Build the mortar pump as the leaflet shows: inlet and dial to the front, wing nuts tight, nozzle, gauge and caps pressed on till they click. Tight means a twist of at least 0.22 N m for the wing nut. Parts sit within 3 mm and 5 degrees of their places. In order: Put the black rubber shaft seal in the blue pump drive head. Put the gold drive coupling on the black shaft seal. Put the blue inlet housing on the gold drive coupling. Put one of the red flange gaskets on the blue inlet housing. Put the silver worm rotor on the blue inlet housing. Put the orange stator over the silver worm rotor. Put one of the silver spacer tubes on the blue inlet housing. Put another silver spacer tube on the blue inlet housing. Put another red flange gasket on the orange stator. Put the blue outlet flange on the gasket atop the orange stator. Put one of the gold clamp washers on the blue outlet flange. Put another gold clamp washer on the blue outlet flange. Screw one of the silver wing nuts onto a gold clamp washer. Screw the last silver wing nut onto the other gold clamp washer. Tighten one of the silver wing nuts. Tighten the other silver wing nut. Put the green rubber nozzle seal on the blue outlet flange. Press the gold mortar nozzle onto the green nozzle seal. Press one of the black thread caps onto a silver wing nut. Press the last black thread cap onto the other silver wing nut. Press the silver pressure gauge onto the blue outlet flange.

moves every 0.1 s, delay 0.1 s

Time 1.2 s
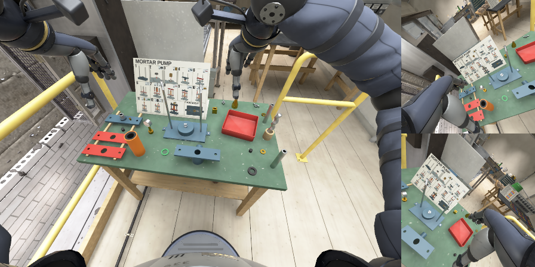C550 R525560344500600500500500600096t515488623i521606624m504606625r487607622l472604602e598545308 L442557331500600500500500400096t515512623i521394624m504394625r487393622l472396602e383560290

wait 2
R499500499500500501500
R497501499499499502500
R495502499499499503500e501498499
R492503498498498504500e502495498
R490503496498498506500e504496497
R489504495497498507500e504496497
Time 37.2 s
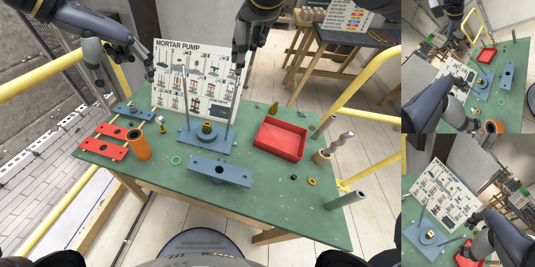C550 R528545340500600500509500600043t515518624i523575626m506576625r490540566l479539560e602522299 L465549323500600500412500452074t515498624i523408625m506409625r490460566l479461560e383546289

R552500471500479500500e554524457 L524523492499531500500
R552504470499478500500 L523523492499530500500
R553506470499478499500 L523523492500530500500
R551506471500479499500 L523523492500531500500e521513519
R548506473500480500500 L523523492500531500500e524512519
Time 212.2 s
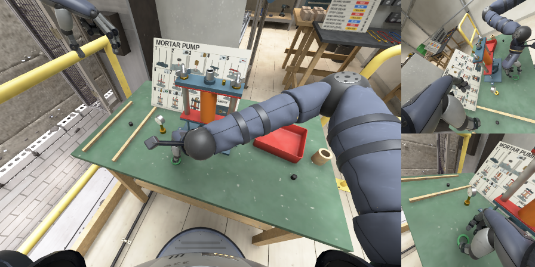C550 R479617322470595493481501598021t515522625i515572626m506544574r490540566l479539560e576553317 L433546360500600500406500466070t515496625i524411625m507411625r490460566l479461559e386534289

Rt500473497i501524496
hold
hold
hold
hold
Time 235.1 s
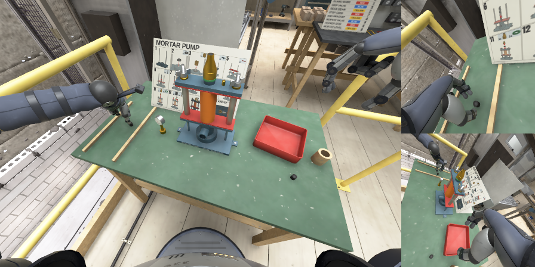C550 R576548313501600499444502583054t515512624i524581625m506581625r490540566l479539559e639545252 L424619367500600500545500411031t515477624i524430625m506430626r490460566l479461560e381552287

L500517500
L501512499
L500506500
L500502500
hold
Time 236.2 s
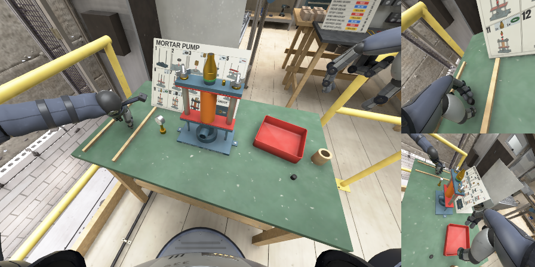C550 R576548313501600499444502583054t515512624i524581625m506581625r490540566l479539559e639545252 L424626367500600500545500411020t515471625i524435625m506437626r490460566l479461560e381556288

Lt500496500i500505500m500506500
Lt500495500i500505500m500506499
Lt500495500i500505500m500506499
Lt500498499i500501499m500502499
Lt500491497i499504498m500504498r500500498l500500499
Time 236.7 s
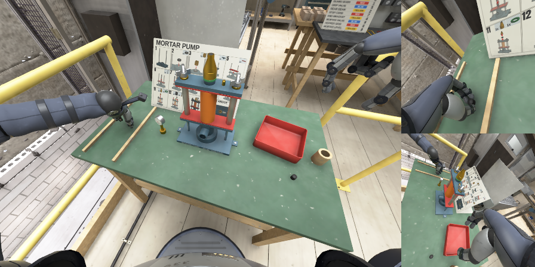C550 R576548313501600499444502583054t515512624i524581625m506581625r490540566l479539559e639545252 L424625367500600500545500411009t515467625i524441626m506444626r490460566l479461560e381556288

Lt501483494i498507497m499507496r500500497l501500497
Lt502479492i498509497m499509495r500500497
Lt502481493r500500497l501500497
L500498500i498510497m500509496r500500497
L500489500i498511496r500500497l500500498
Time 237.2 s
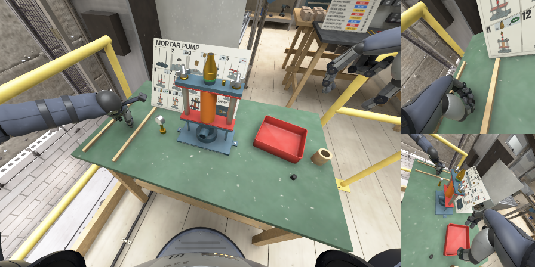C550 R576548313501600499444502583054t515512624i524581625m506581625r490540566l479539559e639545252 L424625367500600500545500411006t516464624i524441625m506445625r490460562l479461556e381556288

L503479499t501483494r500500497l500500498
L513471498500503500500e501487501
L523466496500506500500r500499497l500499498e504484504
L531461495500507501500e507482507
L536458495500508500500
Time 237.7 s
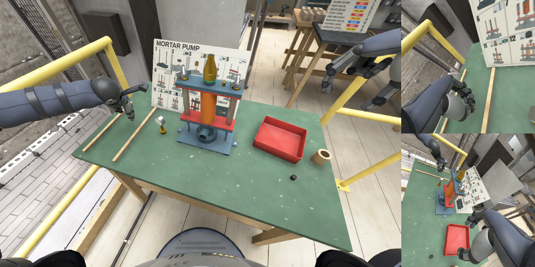C550 R576549313501600498444502583054t515512624i524581625m506581625r490540566l479539559e639545252 L431612366500600500540500408006t516464624i524441625m506445625r490459558l479460553e381551288

L538456495500509500500r499499499l500499498
L537457494500508500500
L537457494500508500500
L537457494499509500500t500482493r500499499l500499499e518477512
L537457494499509500500e519475511
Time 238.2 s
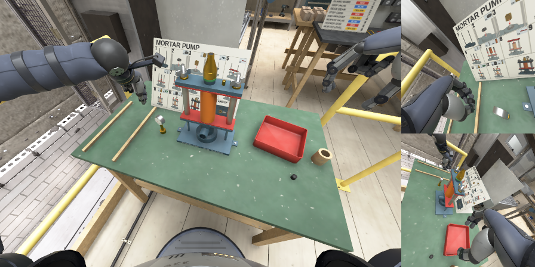C550 R576548313501600499444502583054t515512624i524581625m506581625r490540566l479539559e639545252 L452587362500600500525501403006t516464624i524441625m506445625r490458557l478459551e388541294

L537457495500508500500e521476511
R500500500 L537457494500508500500e522478510
L537457494500509500500e524478509
L537458495500509499500e525478508
L535459495500508499500
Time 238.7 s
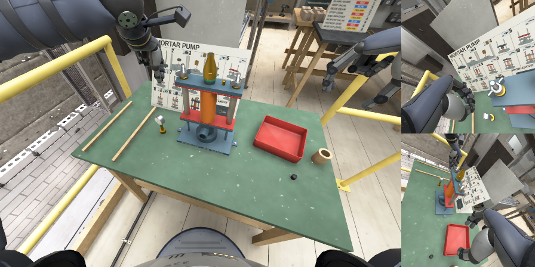C550 R576548313501600499444502583054t515512624i524581625m506581625r490540566l479539559e639545252 L473563359499600500508500400006t516464624i524441625m506445625r490458556l478458551e400528300

L532462495500507500500
L529468495500507500500
L524480496500506500500
L518490497500504500500
L510496499
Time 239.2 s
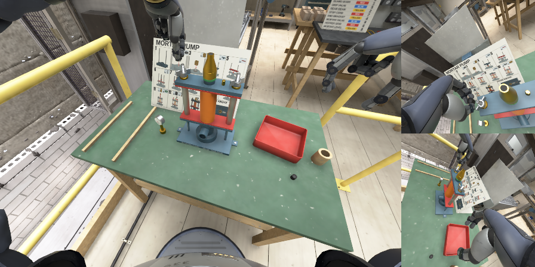C550 R575548313501600499444502583054t515512624i524581625m506581625r490540566l479539559e639545253 L487547357499600500496500400006t516464624i524441625m506445625r490458556l478458551e413519303

hold
hold
hold
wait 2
L500501500
hold
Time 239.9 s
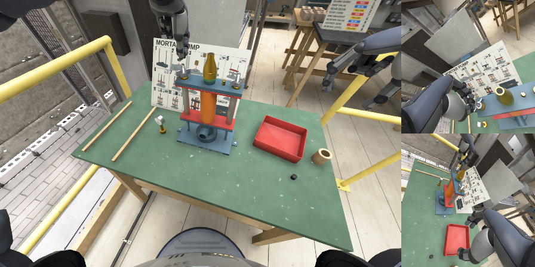C550 R576548313501600499444502583054t515512624i524581625m506581625r490540566l479539559e639545252 L490546357500600500495500400006t516464624i524441625m506445625r490458556l478458551e415518304

hold
hold
L499501500
L499503500
L499505500
L499506500
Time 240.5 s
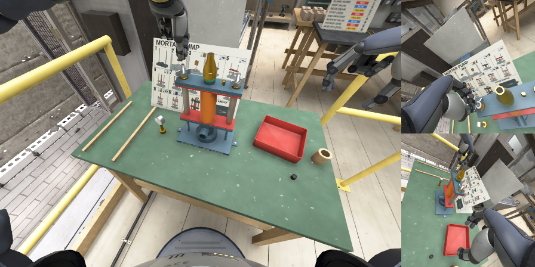C550 R576548313501600499444502583054t515512624i524581625m506581625r490540566l479539559e639545252 L490548357500600500495500400006t516464624i524441625m506445625r490458556l478458551e415518304

L499506500
L499505500
L499505500
L500505500
L500505500
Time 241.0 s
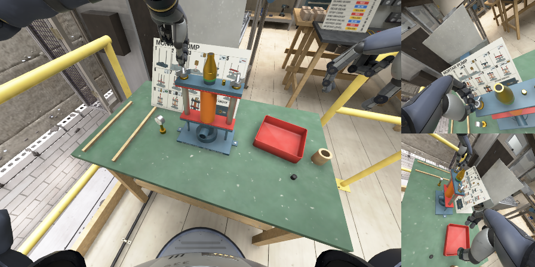C550 R576548313501600499444502583054t515512624i524581625m506581625r490540566l479539559e639545252 L489550357500600500495500400006t516464624i524441625m506445625r490458556l478458551e414520304

L500506500
L500506499
L500505499
L500505500
L500507500e498500499
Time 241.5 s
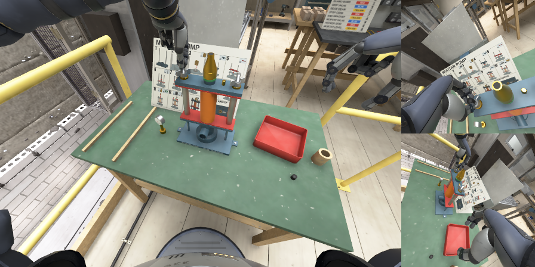C550 R576548313501600499444502583054t515512624i524581625m506581625r490540566l479539559e639545252 L490553357500600500495500400005t516464624i524441625m506445625r490458556l478458551e413521305

L500508500t500483494i498511496m500507497r500499500
L500508500
hold
L500500500
hold
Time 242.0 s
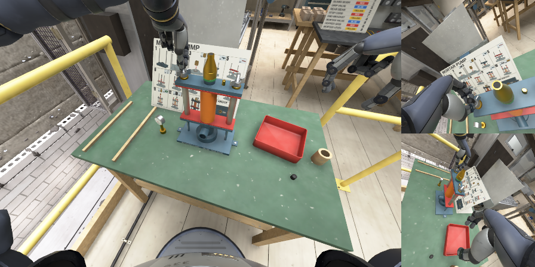C550 R576548313501600499444502583054t515512624i524581625m506581625r490540566l479539559e639545253 L489554357500600501495501400005t516464624i524442625m507445625r490457556l478458550e413521305

hold
hold
hold
hold
R501510498500496500500t500508500i500492500m501493500 Lt500490497i498506498m499504498
R502522497500491500500t500502500i500499500m501498500 L500500499t500499500i500501500m500501500
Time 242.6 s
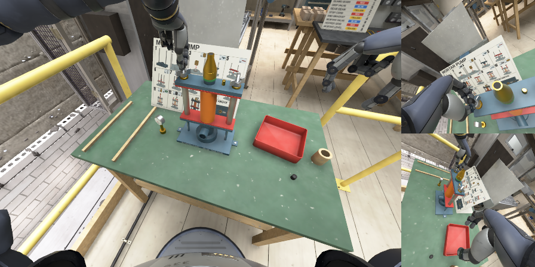C550 R576549313501600499444502583054t515512624i524581625m506581625r490540566l479539559e639545252 L489554357500600500495500400006t516464624i524442625m507445625r490457556l478458550e413521304

R505535495500486500500t500509500i499496500m500497500r500500499l500500499 Lt500501500i500499500m500499500
R506544494500482500500t500502500i500497500m500498500r500501500l500500501 L500498499t500502500i500498500m501497500
R506549493500479501500t500504500m500496500l500500501 L500490499t500503500i500497500m500496500
R506551493501479501500t500503500i500496500m500496500r500500501 L499482500500501500500t500507500i500493500m500490500r500501502l500501501
R506551492501479501500i500496500m500496500 L495482500500504500500t500509500i499490499m500486499r500502503l500501503
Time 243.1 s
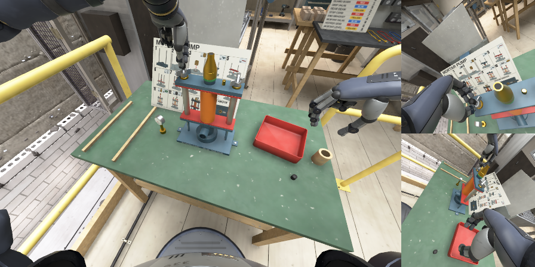C550 R578571310501600499421502561040t515520624i524574625m506575625r490541566l479539560e641553241 L489551357500600500495500400014t516468624i524438625m507441625r490457556l478458551e414520304

R506551492500478500500t500501500i500499500m500499500 L488487500500508500500i499493500m500490500r500501503l501502506
R506551493500478500500t501512498i499495499m500495499r500500498l500500498 L474493502500514500500m500496500r500501506l501501504
R506551494501479500500t500502500i500499500m500498500r500500499l500500499 L462498503500521499500r500501505
R505548494501480500500t500508498i500496499m500496499r500500499 L455500503500526499500r500501505l500500502e458522482
R505543494500482500500t499496501i501502501m500501501r500500501l500500501 L453501502500528500500r500500502
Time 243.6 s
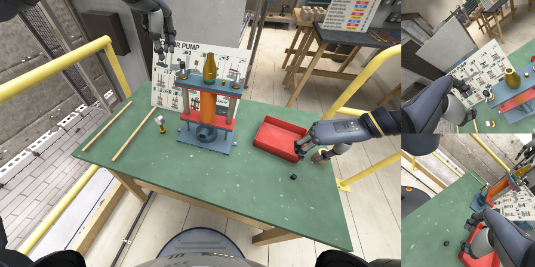C550 R582600306501600500403501524027t516527624i523569625m506570624r490540565l479539559e641556233 L477546358500600500468500405031t515476624i524430625m507430625r490459563l478460556e403524300

R504533495500486500500i500501501m500501501 L453501502500528500500r500500502l500500502
R503522497500491500500m500501501 L453501503500529500500l500500502
R501510499500495500500 L452501503500529500500
L452501502500528500500l501500501
R500500500 L455501502500527500500l501501501
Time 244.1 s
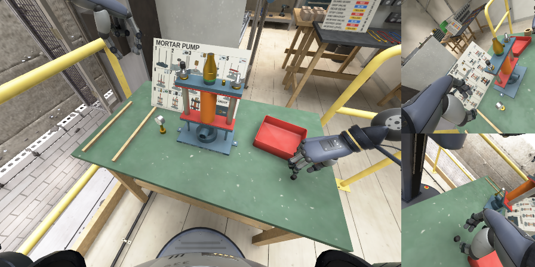C550 R583613304500600500400500505031t515524624i523570626m506570625r490540566l478539560e641556236 L450547359501600500424500435031t515476624i524430625m507430625r490460566l478460559e388536292

L460500502500525501500e499504500
L470500502500519501500e501499500
L480500501500513500500
L490500500
L497500500500502501500
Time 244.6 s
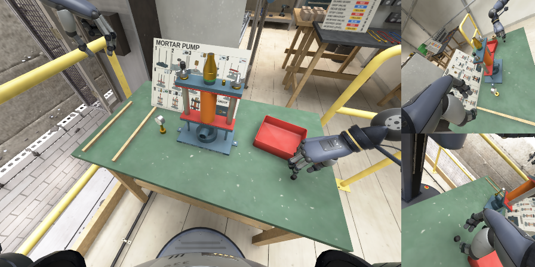C550 R583613304500600500400500505031t515524624i523570626m506570625r490540566l478539560e641556237 L433547360501600500406501466031t515476624i524430625m507430625r490460566l479461560e386539291

hold
L501500500
R500501500
R500510500
R500520499501500500500
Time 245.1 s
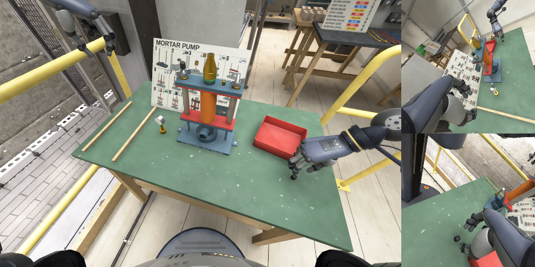C550 R583614305500600500400500505031t515524624i523570626m506570625r490540566l478539560e641556237 L433547360500600500406500467031t515476624i524430625m507430625r490460566l479461560e387539292

R501523499
R501521499
R500516500
R499511500
R500506500
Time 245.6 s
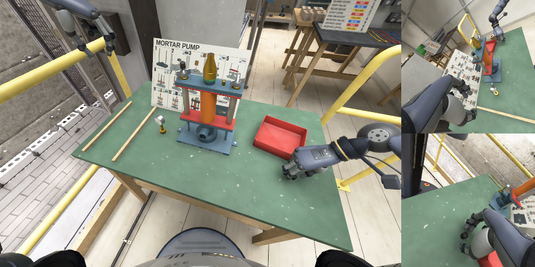C550 R583624304500600500400500505031t515524624i523570626m506570625r490540566l478539560e641556238 L433547360500600500406500467031t515476624i524430625m507430625r490460566l479461560e387539292

hold
R500500500
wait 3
Rt500505500i500494500m500495500
hold
Rt500505500i500494500m500495500
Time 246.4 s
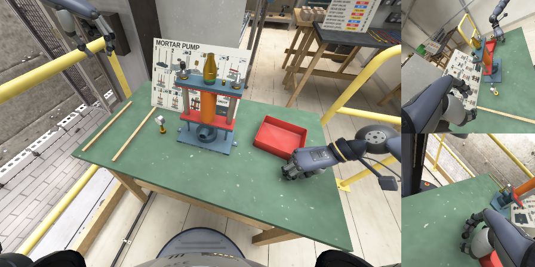C550 R583625304500600501400500505026t515527624i524567626m506567625r490540566l478539560e641557238 L433547360500600500406500467031t515476624i524430625m507430625r490460566l479461560e387539292

Rt500504500i500494500m500495500
Rt500504500i500494500m500495500
Rt500504500i500493500m500495500
Rt500504500i500493500m500495500
Rt500502500i500493499m500495500
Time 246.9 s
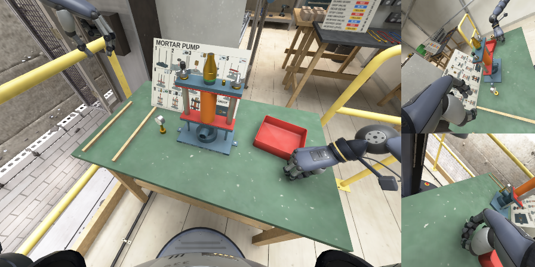C550 R583625304500600501400500505012t515532624i524558626m506560625r490540566l478539560e641557238 L433547360500600500406500467031t515476624i524430625m507430625r490460566l479461560e387539292

Ri500497499m500499500
Rt501510497i499495498m500497498r500500499l501500499
Rt502518494i498493497m499494496r500500497l501500497
Rt503522492i497490496m499491495
Rt502520493r500500497l501500497
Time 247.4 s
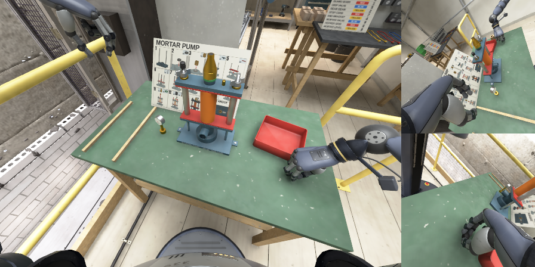C550 R583625304500600501400500505007t515535624i524554626m506558625r490540564l479539558e641557238 L433547360500600500406500467031t515476624i524430625m507430625r490460566l479461560e387539292

R500494500i498490496m500490496r500500497
R499483500500501501500r500500497l500500498
R494473504500503501500r500500497l500500498
R485468511500506500500
R476463517499509500500i497492497m499489495r500501497l500501498
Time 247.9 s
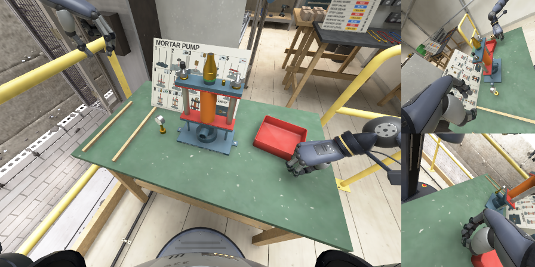C550 R582618305499600501400499508006t515535624i524553625m507558625r490540560l479539555e641556237 L433547360500600500406500467031t515476624i524430625m507430625r490460566l479461560e387539292

R471459521499511500500
R470456522500513500500
R470455522500513500500r499501498l500501498e496490530 Le500501500
R469456522500513500500e493485534
R469456522500513500500
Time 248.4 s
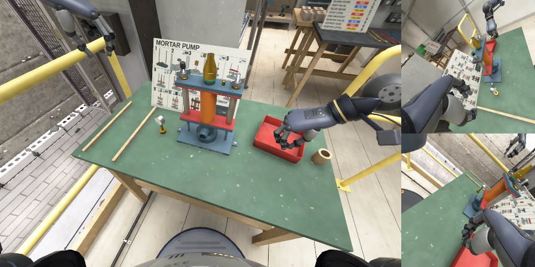C550 R567596316500600500404500528006t515535624i523553625m506558625r490541557l479541552e640554251 L433547360500600500406500467031t515476624i524430625m507430625r490460566l479461560e387539292

R469456522500513501500r500502499
R469455523500513501500
R469456522500513500500
R470456522500513500500e479470533
R470457521500512500500
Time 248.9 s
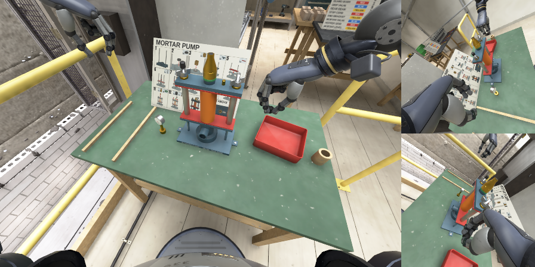C550 R548568330500600500415500553006t515535624i523553625m506558625r490543556l478541551e633543271 L433547360500600500406500467031t515476624i524430625m507430625r490460566l479461560e387539292

R471459520500512500500
R473463519501511501500
R474467519501511501500
R477476517500510500500
R481487514500508500500
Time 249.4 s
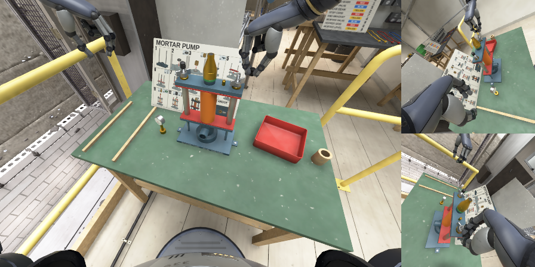C550 R533548341499600500429500570006t515535624i523553625m506558625r490543556l478541551e619528286 L433547360500600500406500467031t515476624i524430625m507430625r490460566l479461560e387539292

R487496509501505500500
R495500504501502500500
hold
hold
Rt500519493
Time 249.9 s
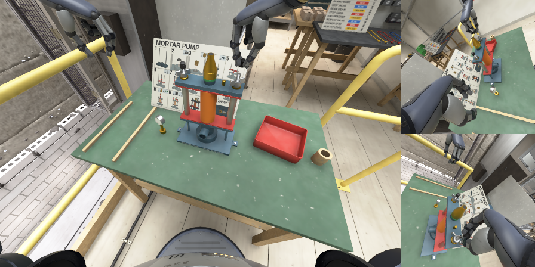C550 R529546344499600500433500575006t515535624i523553625m506558625r490543556l478541551e612524291 L433547360500600500406500467031t515476624i524430625m507430625r490460566l479461560e387539292

hold
hold
hold
hold
R499501499
R498503499e500497498
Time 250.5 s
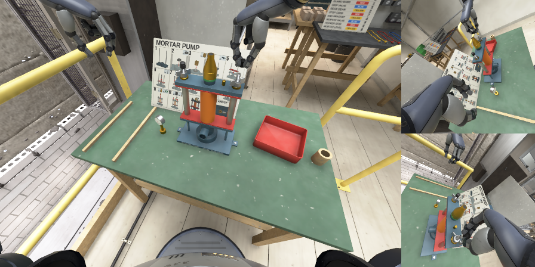C550 R529546344499600500433499575006t514535624i523553625m506558625r490543556l478541551e613524290 L433547360500600500406500467031t515476624i524430625m507430625r490460566l479461560e387539292

R498505499
R498505499
R499505499
R499505500
R499506500i499493497m499488494
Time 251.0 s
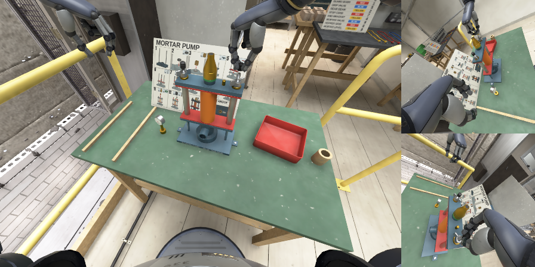C550 R528548344499600500433500574006t514535624i523553625m506558625r490543556l478541551e613523290 L433547360500600500406500467031t515476624i524430625m507430625r490460566l479461560e387539292

R499506500
R500505500
R500505500
R500506499
R500506499
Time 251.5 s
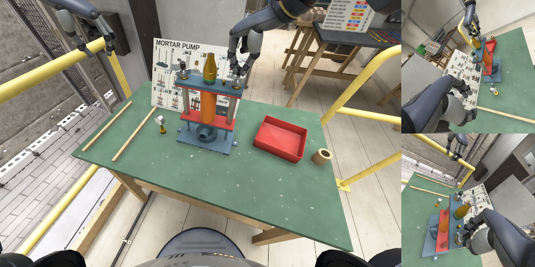C550 R528552344499600500433499575004t515536624i524552625m505558625r490543556l478541551e613525291 L433547360500600500406500467031t515476624i524430625m507430625r490460566l479461560e387539292

R500505500
R500505500
R500507500i498496498
R500508500
hold
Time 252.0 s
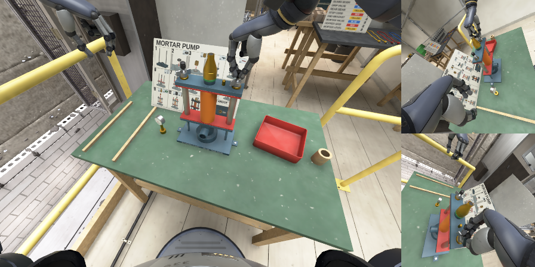C550 R528554344499600501433499575004t515536624i524551624m505558625r490543556l478541551e614526291 L433547360500600500406500467031t515476624i524430625m507430625r490460566l479461560e387539292

R500507501
hold
hold
R500506501t499510497i500498500m501493498 L506510501500496500500t500502500i500499500m500499500
R500505501t500501500i500499500m500499500 L512522500500492500500
Rt500499500i500501500m500501500 L519533500500488500500
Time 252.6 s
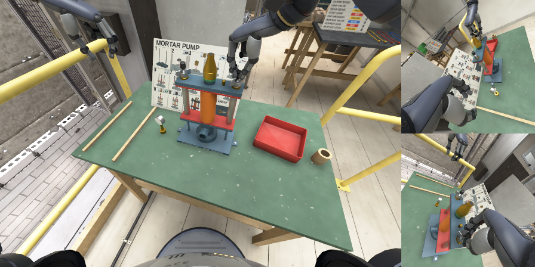C550 R527554344499600501433499575005t515535624i523552625m505558625r490543556l478541551e614526291 L435550360500600500407500463033t515477624i524429625m507429625r490460566l479461560e386540292

R500503500t500498500i500503500m499502500 L524541500500485500500
R501492500t500497500i500504500m500504500 L527545499500484500500e490512490
R502482500t500493500i501512500m500507500r500499502l500499501 L527546498500483500500
R506481496500501500500t500490500i501517500m501510500r500498504l500499503 L528546497500483499500
R513487491t500493500i500514500m501507500r500499503l501498506 L527547498500483499500
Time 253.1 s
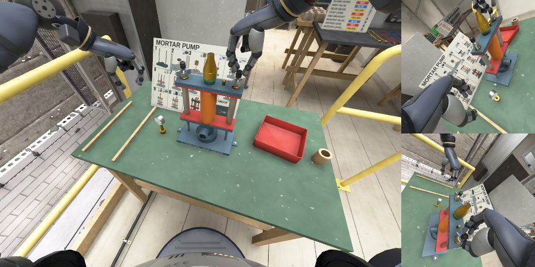C550 R528551344499600500433499575015t515531624i524558625m505563625r490543556l478541551e613525290 L447571359499600500420499440034t515478624i524429625m507429625r490460566l479461560e381547287

R527494483500502500500i500506501r500499506 L526545498500484500500
R538498477500503500500l500500503e528507470 L525540498501485500500
R546499472499504499500l500500503 L520530498501488500500
R548499469499504499500r500500502l500500502 L513520498500492500500
R548500468499504499500m501500500r500500502 L506511499
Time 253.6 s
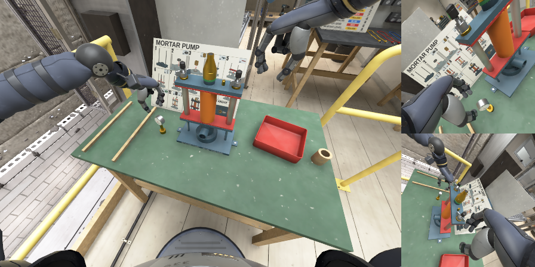C550 R546547332500600500438500578032t515524624i524570626m506570625r490541564l478539558e624528278 L461594358500600500441500419034t515478624i524429625m507429625r490460566l479461560e382553290

R548501469499504499500l501500501
R547500470499503500500r500500502 L500500500
R544500473500503500500
R533500479500503499500
R522500486499502499500
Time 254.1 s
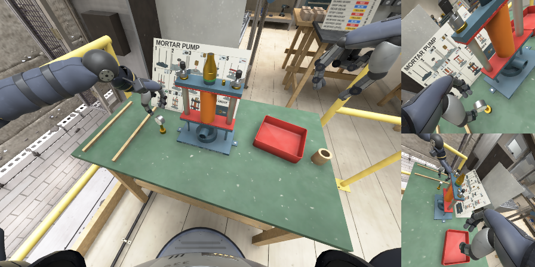C550 R571548316500600500444500583032t515524624i524570626m507570625r490541566l479539559e638541256 L462596358500600500443500418034t515478624i524429625m507429625r490460566l479461560e383554291

R510500494
R503500499
hold
hold
L500511499
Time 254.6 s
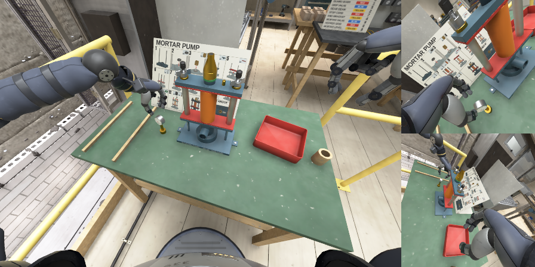C550 R576548313500600499444501583032t515524624i524570626m507570625r490541566l479539559e639544251 L462596358500600500443500418034t515478624i524429625m507429625r490460566l479461560e383554291

L499523498501501500500e498506498
L499527498
L500525499
L500520500
L500514500
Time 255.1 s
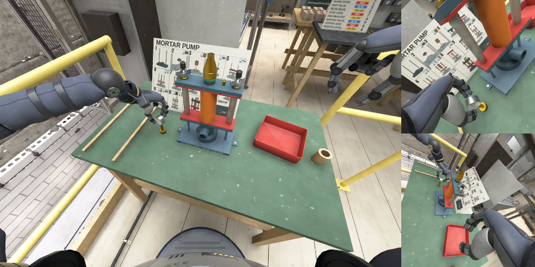C550 R576548313500600499444501583032t515524624i524570626m507570625r490541566l479539559e639544251 L462608357500600500442500419034t515478624i524429625m507429625r490460566l479461560e383558290

L500507500
hold
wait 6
Lt500495500i500505500m500505500
hold
Lt500495500i500505500m500505500
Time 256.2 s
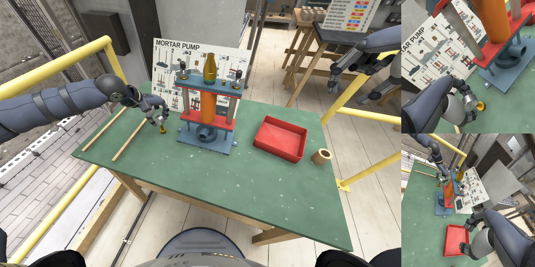C550 R576548313500600499444501583032t515524624i524570626m507570625r490541566l479539559e639544251 L462610357500600501442500419034t515478624i524429625m507429625r490460566l479461560e383559290

Lt500496500i500505500m500505500
Lt500496500i500505500m500505500
Lt499496500i500506500m500505500
Lt499496500i500506500m500505500
Lt500501500i500501500m500505500
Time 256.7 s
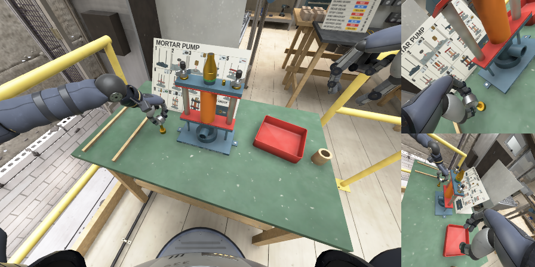C550 R576548313500600499444501583032t515524624i524570626m507570625r490541566l479539559e639544251 L462610357500600501442500419018t516470624i524438626m507438625r490460566l479461560e383559290

Lt501494499i499503499m499502499
Lt502482494i499507497m499506496r500500497l500500498
Lt503472489i498512495m499510494l501500497
Lt503472489i498514495m499512494r500500497
Li497515494m499513494r500500497l501499497
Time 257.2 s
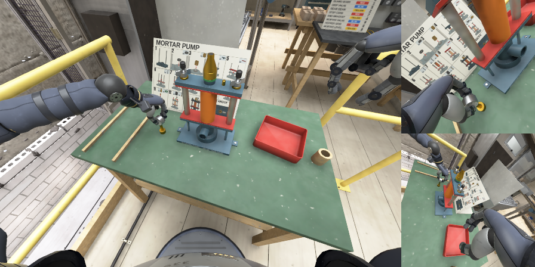C550 R576548313500600499444501583032t515524624i524570626m507570625r490541566l479539559e639544251 L462610357500600500442500419013t515468624i524440625m506440625r490460564l479461558e383559290

L500493500r500500497
L501483500r500500497l500500498
L504471503r500500497l500500498
L509460508500499500500
L513452512500498500500r500499497l500499498e513478514
